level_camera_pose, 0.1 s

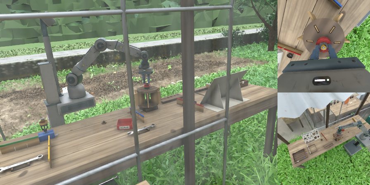R 29 422 1660, 1 100 0, -92 1 38, 30. Base. Camera 1464, -3 29 96, 100 9 0
R507605665501600500408501538030 B500500500

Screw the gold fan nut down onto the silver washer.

R507606665500600500401501483030
